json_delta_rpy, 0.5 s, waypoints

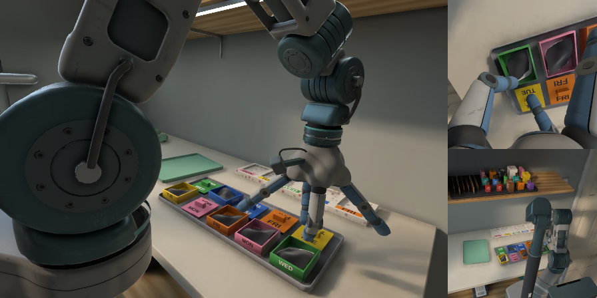R 487 -219 848, 0 -1 -100, 86 52 0, 27, tips 0 -23 158, 125 0 138, 0 23 157, -124 0 138. Base. Camera 94 -367 1102, 69 66 -28, 70 -71 5

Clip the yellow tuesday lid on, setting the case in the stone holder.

{"arm": {"position": {"x": 66.9, "y": -0.2, "z": 2.4}, "rotation": {"roll": 0.0, "pitch": -0.3, "yaw": -28.4}, "thumb": {"thumb_x": 0.0, "thumb_y": 0.1, "thumb_z": 0.0}, "index": {"index_x": -0.4, "index_y": 0.0, "index_z": 0.4}, "middle": {"middle_x": 0.0, "middle_y": -0.1, "middle_z": 0.0}, "ring": {"ring_x": 0.4, "ring_y": 0.0, "ring_z": 0.4}}, "base": {"forward": -0.1, "left": 0.0, "turn_left": 0.0}}
